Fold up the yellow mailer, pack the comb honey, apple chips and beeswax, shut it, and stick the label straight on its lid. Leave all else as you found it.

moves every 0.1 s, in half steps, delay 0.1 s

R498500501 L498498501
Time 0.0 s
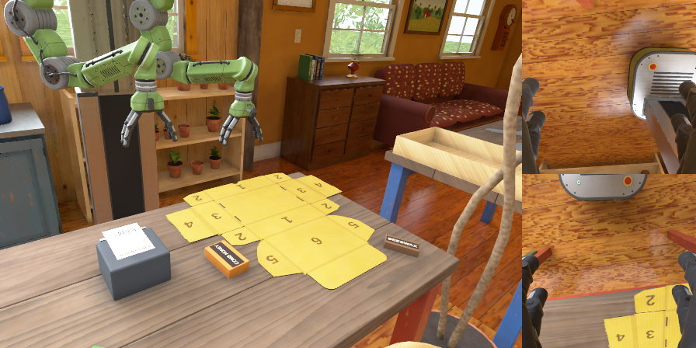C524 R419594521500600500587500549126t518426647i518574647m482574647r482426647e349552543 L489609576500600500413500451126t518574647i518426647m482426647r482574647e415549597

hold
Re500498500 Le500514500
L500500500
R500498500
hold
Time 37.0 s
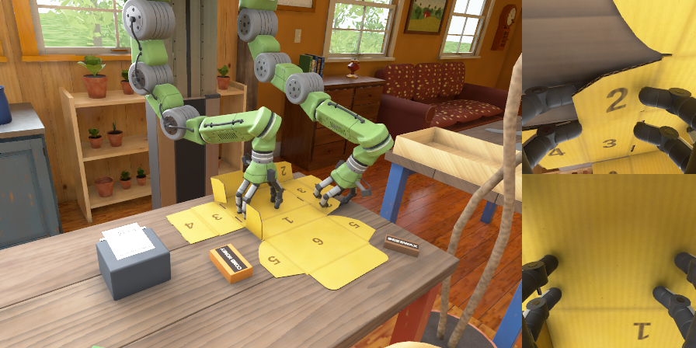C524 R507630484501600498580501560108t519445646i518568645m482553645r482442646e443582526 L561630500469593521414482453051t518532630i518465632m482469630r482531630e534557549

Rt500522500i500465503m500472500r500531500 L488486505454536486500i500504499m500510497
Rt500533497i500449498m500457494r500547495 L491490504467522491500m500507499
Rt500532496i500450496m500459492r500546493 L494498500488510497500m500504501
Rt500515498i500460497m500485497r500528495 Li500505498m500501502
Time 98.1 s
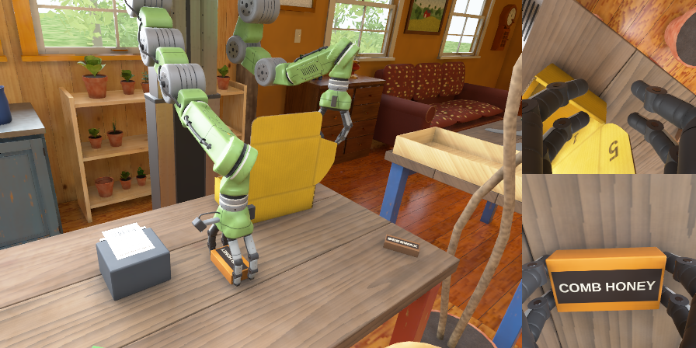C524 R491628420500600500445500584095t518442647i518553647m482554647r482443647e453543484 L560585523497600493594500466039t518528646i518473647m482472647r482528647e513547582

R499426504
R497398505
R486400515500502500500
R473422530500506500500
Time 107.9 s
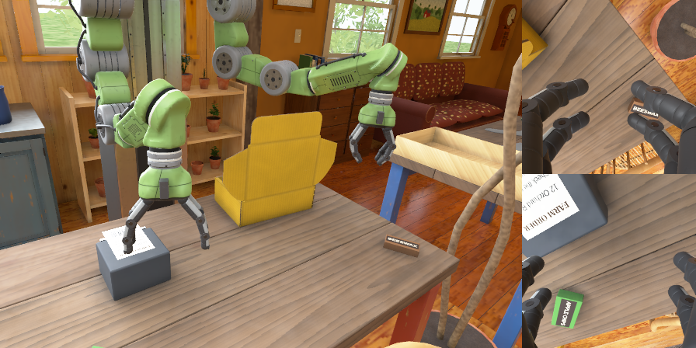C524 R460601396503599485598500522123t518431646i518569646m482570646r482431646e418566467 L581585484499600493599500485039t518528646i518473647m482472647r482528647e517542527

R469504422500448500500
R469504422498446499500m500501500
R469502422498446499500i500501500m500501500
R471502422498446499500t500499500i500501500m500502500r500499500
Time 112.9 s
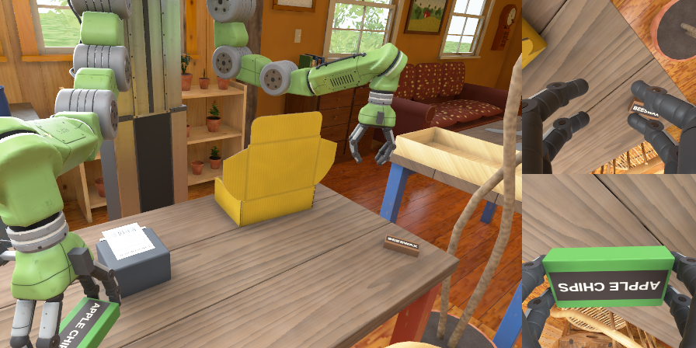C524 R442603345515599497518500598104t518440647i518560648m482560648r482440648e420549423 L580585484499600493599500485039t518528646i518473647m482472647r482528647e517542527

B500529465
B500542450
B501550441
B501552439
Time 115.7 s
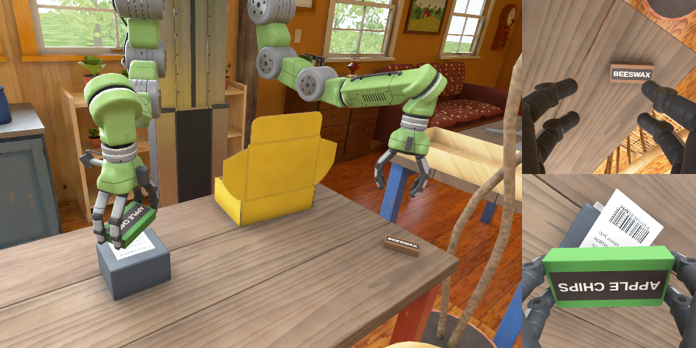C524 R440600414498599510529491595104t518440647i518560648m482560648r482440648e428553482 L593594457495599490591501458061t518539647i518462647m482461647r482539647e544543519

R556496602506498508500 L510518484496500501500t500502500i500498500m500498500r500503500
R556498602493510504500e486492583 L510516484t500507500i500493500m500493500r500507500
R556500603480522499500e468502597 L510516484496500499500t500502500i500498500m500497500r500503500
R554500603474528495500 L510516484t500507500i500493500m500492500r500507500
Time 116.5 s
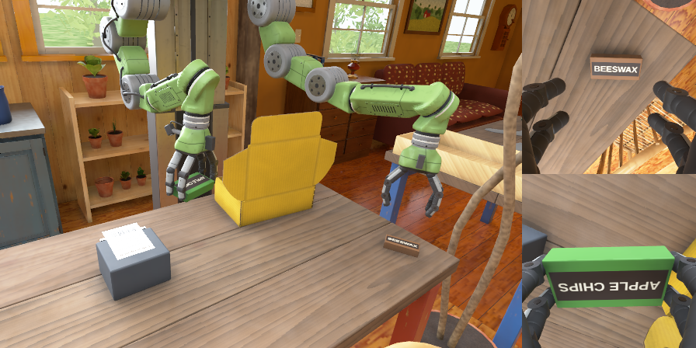C524 R465599457494600495551508586104t518440647i518560648m482560648r482440648e417557514 L599603449493599487590500457084t518550647i518450647m482450647r482550647e550543513

R583504578509550498500e526492472 L504524493498500499500t500511500i500490500m500489500r500511500
R587506570506544493500e531500475 L500528500t500511500i500490500m500489500r500511500e502500499
R591510563497534489500e520502487 L499528502e500508500
R596512558490522483500 L497526503r500503499
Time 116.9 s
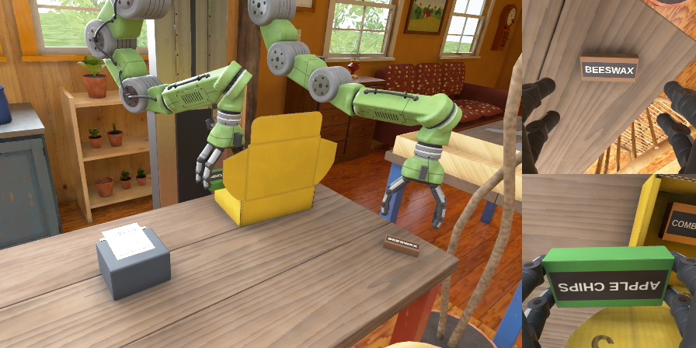C524 R486601475494600498579506561104t518440647i518560648m482560648r482440648e422557508 L600609447493599486590501457108t518563647i518438647m482438647r482562647e552542512

R596514552487514480500 L497526503
R584512541487510480500 L498522501
R564508531490508485500 L498518501
R536504520494506490500 L498508499
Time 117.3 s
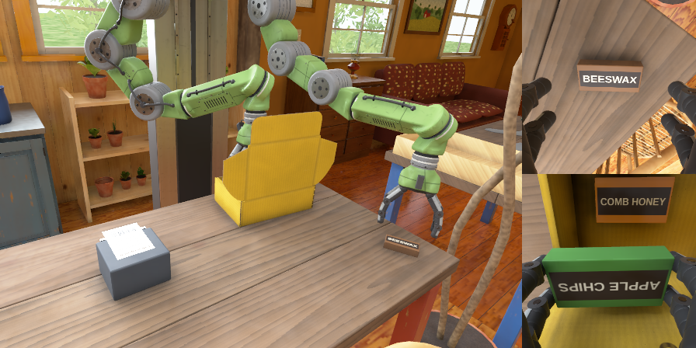C524 R505604485505599488586502551104t518440647i518560648m482560648r482440648e429563506 L600615447493599486590500457110t518564647i518437647m482437647r482564646e552544512

R511500507
hold
hold
hold
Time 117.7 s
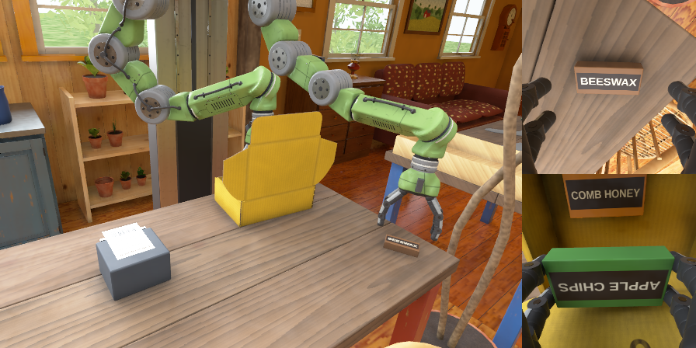C524 R508604486507599486587500550104t518440647i518560648m482560648r482440648e430563506 L600616447493599486590500457110t518564647i518437647m482437647r482564646e552544512

L498498501
R498510499 L498510501t500498500i500501500m500501500r500498500
R498528501 L498528499
R498546501 L498542499500502500500t500496500i500503500m500504500r500496500
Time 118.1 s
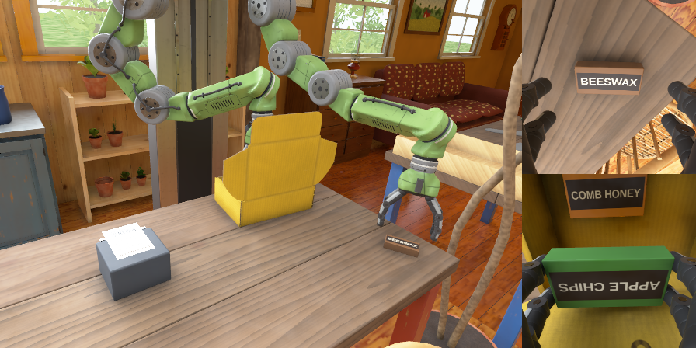C524 R508605486508599486587500550104t518440647i518560648m482560648r482440648e430564506 L600617447493599486590500457110t518563647i518437647m482437647r482563646e552544512

R500562500 L498544499t500496501i500504501m500504501r500494502
R498572499 L498542501t500499500i500501500m500500499r500498500
R498574501 L498534501t500498500i500503500m500503500r500497500
R498560501 L498520501t500492499i500508499m500508499r500493499
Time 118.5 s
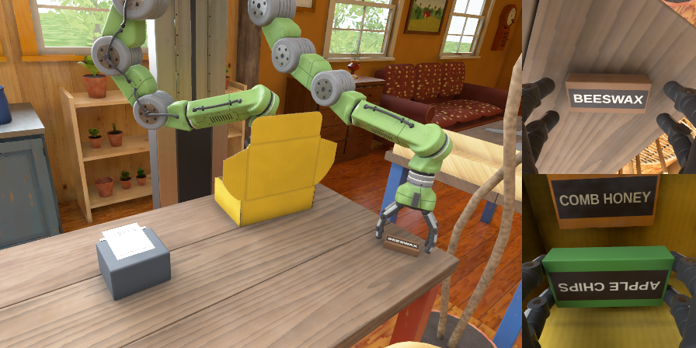C524 R508619486507599486587501550104t518440647i518560648m482560648r482440648e428568507 L600627447493599486590501457103t518559647i518441647m482440647r482558647e554544510

R498540501 Lt500490500i500510500m500511500r500489500
R498520501t500504501i500495501m500494501r500506501 Lt500491500i500511500m500511500r500488500
R498506501t500501500i500500501m500500501r500500501 Lt500493500i500505500m500505500r500495500
Rt500499500i500501500m500501500r500499500 L498500501t500495500i500504500m500499500r500501500
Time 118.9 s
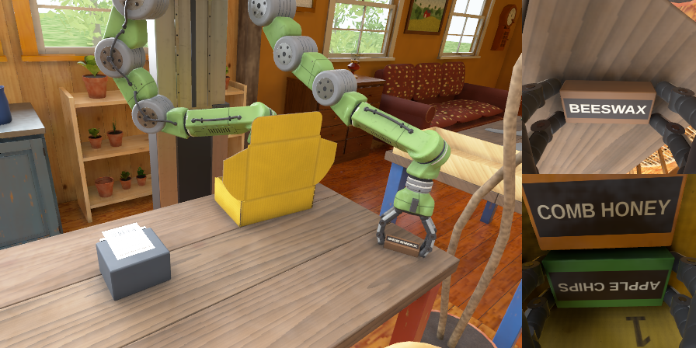C524 R508628486507599486587500550105t518440647i518560648m482560648r482440648e427570507 L600629447493599486590500457086t518550647i518448647m482450647r482549647e554543509

Rt500498500i500501500m500501500r500499500 Lt500506500i500502500m500502500r500498500
Rt500498500i500501500m500501500r500498500 Lt500503500i500508500m500509500r500491500
Rt500497500i500502500m500502500r500497500 Lt500497501i500514500m500514500r500486500
Rt500495500i500506500m500505500r500494500 Lt500493500i500516500m500515499r500484499
Ri500505499m500504499r500496499 Li500514500
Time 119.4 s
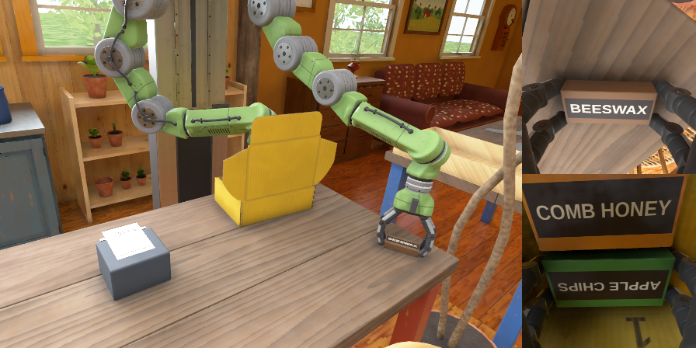C524 R508628486508599486587500550111t518436647i518563648m482563648r482436648e427570507 L600629447493599486590501457083t518551647i518451646m482452647r482548647e554543509

Rt500497499m500503499
Rm500502499 Lm500513500
R498488501r500499499 L498490501
R498466501 L498476501
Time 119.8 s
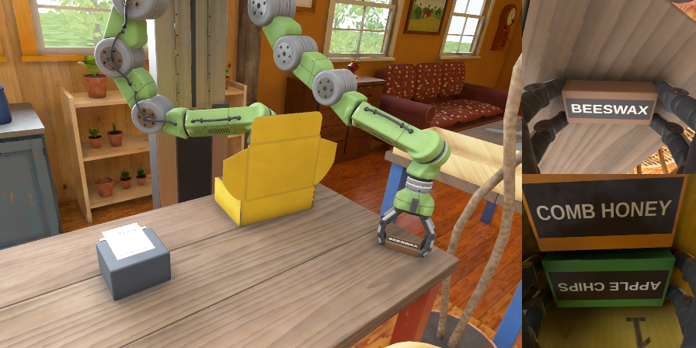C524 R508628486508599486587500550120t518432647i518568647m482567647r482432647e427570507 L600629447493599486590501457081t518549647i518452647m482452647r482549647e554543509

R498444499 L498448499
R498428501 L498418501
R498418501 L498398501
R498416501 L498394501
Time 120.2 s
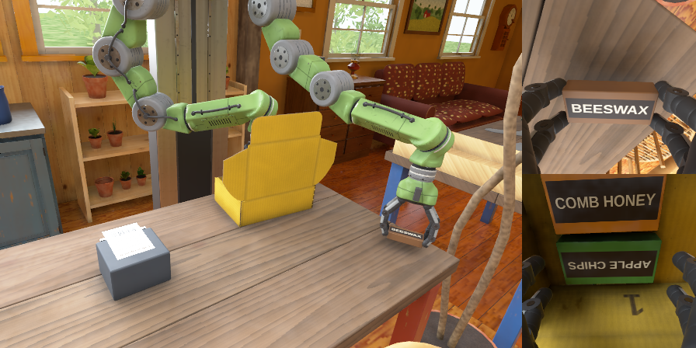C524 R508618486508599486587500550121t518432646i518568647m482568647r482432647e428568507 L601619447493599486590500457081t518550647i518453647m482453647r482549647e552544511

R498436499 L498416501
R500470500 L498460501
hold
hold
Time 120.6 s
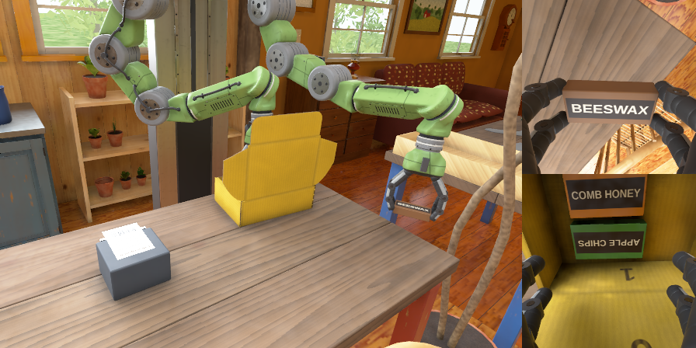C524 R508604486508599486587500550121t518432646i518568647m482568647r482432647e430564506 L600603447493599485590500457081t518550647i518453647m482453647r482549647e551541512

R498500501
hold
hold
R495498503 L495494503
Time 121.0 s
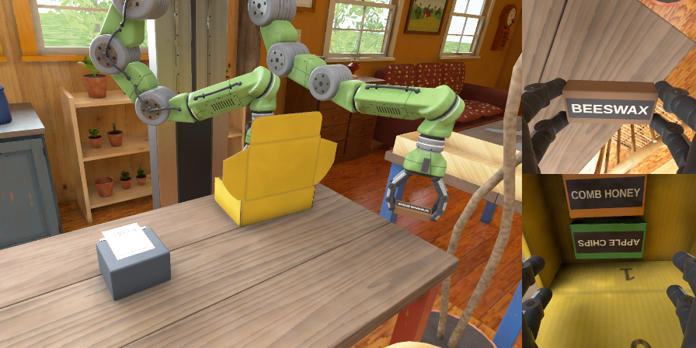C524 R508604486508599486587500550121t518432646i518568647m482568647r482432647e430564506 L600603447493599486590500457081t518550647i518453647m482453647r482549647e552541512

hold
hold
hold
B498501500
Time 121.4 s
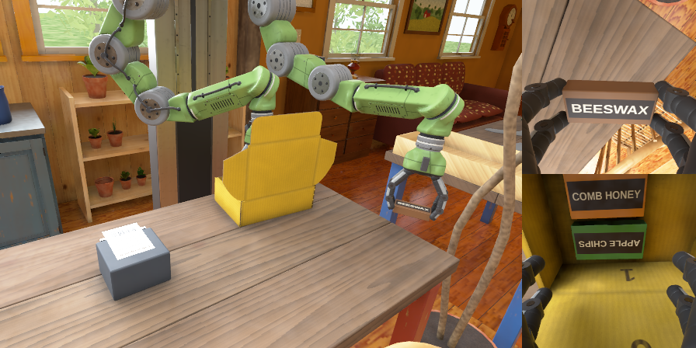C524 R508604486508599486587500550121t518432646i518568647m482568647r482432647e430564506 L600602447493599486590500457081t518550647i518453647m482453647r482549647e551541512

L498496501 B490506499
B477513498
B464520498
B456525497
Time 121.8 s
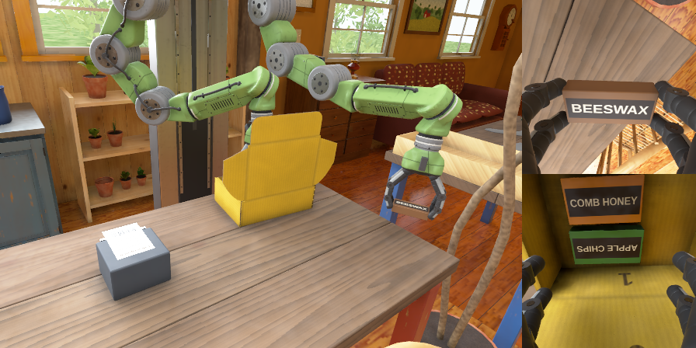C524 R507605492508599487587500549121t518432646i518568647m482568647r482432647e429564517 L599603452493599487590501456081t518550647i518453647m482453647r482549647e551541522

B451528497
B451528497
B456525497
B466519497
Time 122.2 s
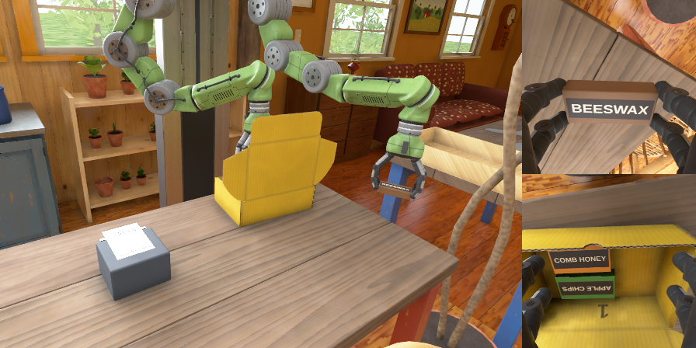C524 R506604516508599486587500549121t518432646i518568647m482568647r482432647e428564536 L598602475493599485590500456081t518550647i518453647m482453647r482549647e550541540

B478512498
B490505499
R496502491
hold
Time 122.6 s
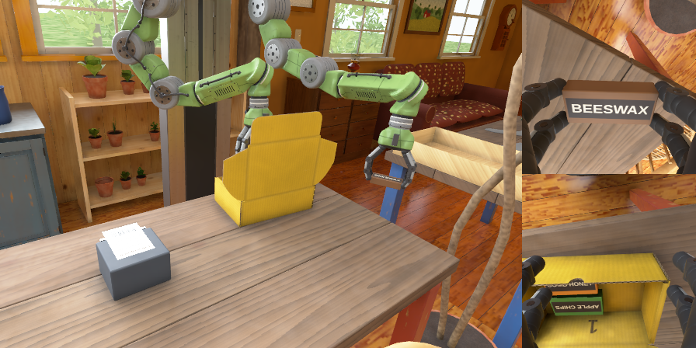C524 R506604527507599486588500548121t518432646i518568647m482568647r482432647e428564548 L597602486493599485589500455081t518550647i518453647m482453647r482549647e550540551

hold
hold
hold
hold
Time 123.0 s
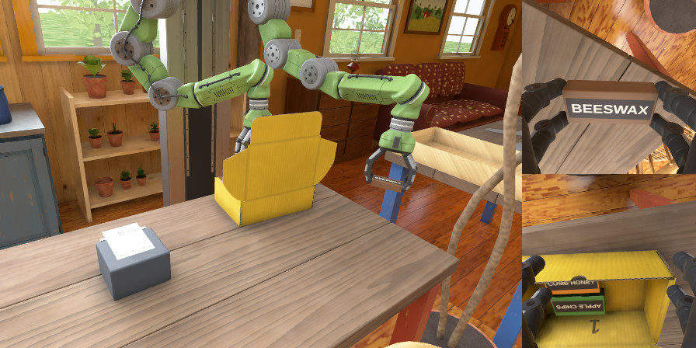C524 R506605526507599487588500548121t518432646i518568647m482568647r482432647e428564548 L597603485493599486589500455081t518550647i518453647m482453647r482549647e550540551

hold
hold
hold
R484492481500492500500t500502500i500499500m500499500r500501500 L483496518510500503500
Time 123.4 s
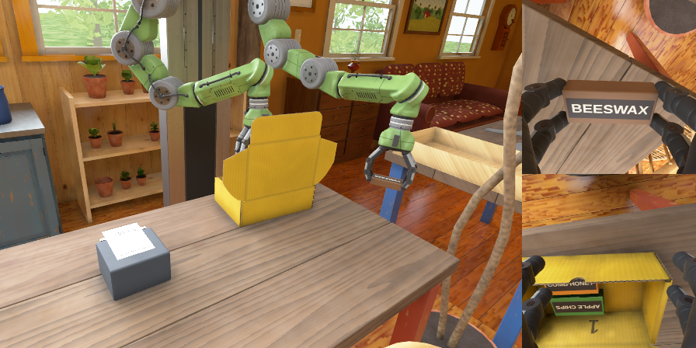C524 R506604526507599486588500548121t518432646i518568647m482568647r482432647e428564548 L597602486493599486589500455081t518550647i518453647m482453647r482549647e550540552

R468486463502482501500t500505502i500494502m500493502r500507502 L467494541519500507500
R453480444501476502500t500503500i500499500m500498500r500502500 L452494558527500509500
R446476430501470502500t500507500i500494500m500494500r500506500 L442492565530500510500
R443474425501468502500t500509499i500491499m500491499r500510499 L433494565524502510500
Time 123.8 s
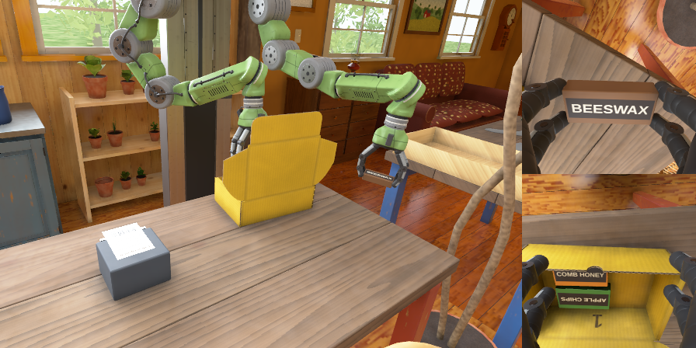C524 R500602519508599488581500558114t518435647i518565648m482564648r482435647e424563548 L592602493489599498589509456081t518550647i518453647m482453647r482549647e547540553

R443474425499468502500t500509499i500491499m500490499r500511499 L430496560512506509500
R443476425499468504500t500507500i500490500m500489500r500511500 L425498557498512506500
R443476425501468504500t500505500i500489500m500489500r500510500 L417498555488514505500
R443474427501468504500t500505500i500489500m500489500r500511500 L415498554484514504500
